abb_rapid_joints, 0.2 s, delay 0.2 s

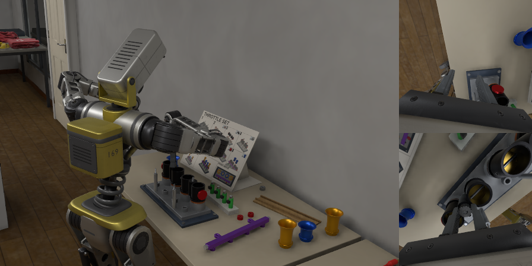R joints 69 4 -78 86 -112 98 134, 409 51 145, 0 0 -100, -83 -55 0, 27. L joints 114 60 -126 119 -87 71 102, 379 260 182, 0 0 -100, 74 -67 0, 50. Torso joints 472. Base. Camera -1026 -1138 931, 76 56 -33, 60 -80 2
T_ROB_R: MoveAbsJ [68.8,4.2,-78.2,85.8,-112.2,97.9,134.2], vmax, fine, tool0;
T_ROB_R: g_MoveTo 27.3;
T_ROB_L: MoveAbsJ [113.6,59.9,-125.5,118.8,-87.0,71.5,102.5], vmax, fine, tool0;
T_ROB_L: g_MoveTo 49.8;
Set_torso [472.4];
Set_base [0.0,0.0,0.0];

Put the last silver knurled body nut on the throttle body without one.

T_ROB_R: MoveAbsJ [69.1,4.2,-77.8,86.0,-111.9,98.5,135.2], vmax, fine, tool0;
T_ROB_R: g_MoveTo 39.5;
